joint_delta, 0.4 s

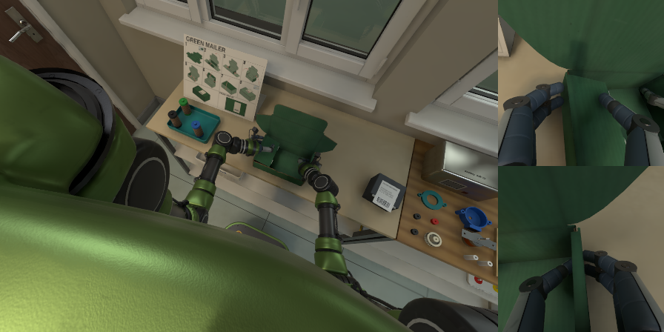R joints -16 -5 83 48 -38 60, 560 -64 26, 70 -2 -71, 0 -100 2, 4, tips 0 -12 143, 12 9 145, -12 9 145. L joints 13 -6 85 73 -75 31, 542 157 67, 71 -32 -63, -22 -95 24, 51, tips 0 35 146, 12 -33 147, -12 -33 147. Torso joints 678. Base. Camera 84 25 909, 35 17 -92, 43 -90 0

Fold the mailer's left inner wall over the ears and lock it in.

R499499495512509482496t500515492i500488494m500486493 L476490515470553518497t500499500i500503500m500503500
